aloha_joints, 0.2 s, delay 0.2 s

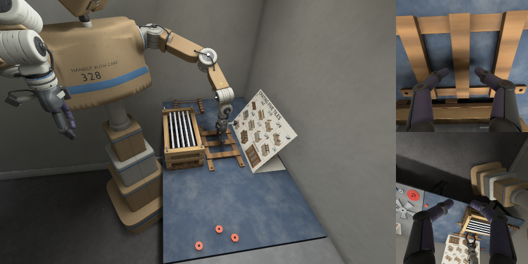R joints 133 20 -112 93 -83 39 -9, 389 -202 450, 0 0 -100, -97 23 0, 33, tips 0 -25 146, 0 24 146. L joints 73 39 -115 55 -53 8 -96, 419 434 49, 0 0 -100, 88 -48 0, 50, tips 0 33 146, 0 -33 147. Torso joints 641. Base. Camera 939 -162 821, -57 47 -68, 62 79 2
[1.272, 0.675, -2.006, 0.959, -0.918, 0.141, -1.683, 0.39, 0.000, 0.033, 0.146, 0.000, -0.033, 0.147, 2.325, 0.350, -1.946, 1.630, -1.455, 0.689, -0.149, 0.26, 0.000, -0.025, 0.146, 0.000, 0.024, 0.146, 0.641, 0.000, 0.000, 0.000]

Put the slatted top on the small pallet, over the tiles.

[1.199, 0.607, -2.023, 0.823, -0.857, 0.185, -1.708, 0.40, 0.000, 0.033, 0.146, 0.000, -0.033, 0.147, 2.325, 0.350, -1.946, 1.631, -1.455, 0.690, -0.148, 0.26, 0.000, -0.026, 0.146, 0.000, 0.024, 0.146, 0.641, 0.000, 0.000, 0.000]
